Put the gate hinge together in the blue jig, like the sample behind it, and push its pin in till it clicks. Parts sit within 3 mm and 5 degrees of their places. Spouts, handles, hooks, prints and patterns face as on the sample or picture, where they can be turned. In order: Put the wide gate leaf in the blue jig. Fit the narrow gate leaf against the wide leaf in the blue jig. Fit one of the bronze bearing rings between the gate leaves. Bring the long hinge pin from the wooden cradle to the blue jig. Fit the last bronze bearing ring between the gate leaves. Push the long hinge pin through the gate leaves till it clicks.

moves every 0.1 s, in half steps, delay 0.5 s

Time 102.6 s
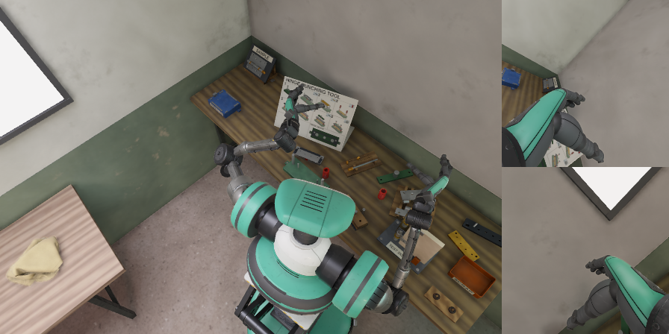C557 R618763413487504599599493513096t515488623i521606624m504606625r487607622l472604602e582834314 L523733470583508555555501416096t515512623i521394624m504394625r487393622l472396602e438786446

hold
Lm500502500
Li498500500m500519499r500511501l500502501
Li496500500m500544485r500542494l502524507
Li495500500m502556462r502564467l506554496
Lm502543456r503552448l507562468
Li498500500m502519468r502524454l504539454
Lr501504475l502513462
Lm500501494l500499483
Li499501500m500500495r500500496l501500495
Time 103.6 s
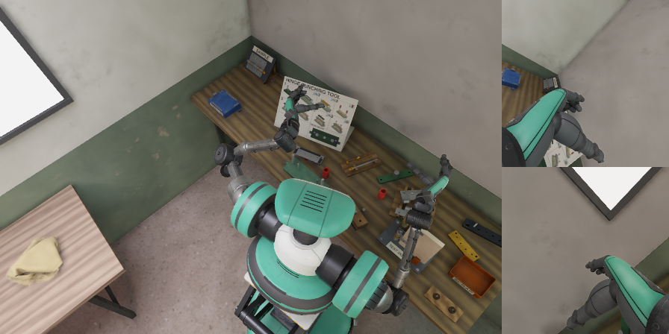C557 R618763413487504599599493513096t515488623i521606624m504606625r487607622l472604602e582834314 L523733470583508555555501416081t515512623i518394624m504437611r488435615l474421609e438786446

R501500492 L504502504t500494501i499506501l501500498
R502500480 L511506513500502502500t500489501i500511501
R505502462 L524510526500504504500t500488501i500514501l500500499
R509502447 L537516539502506504500t500487500i500513500
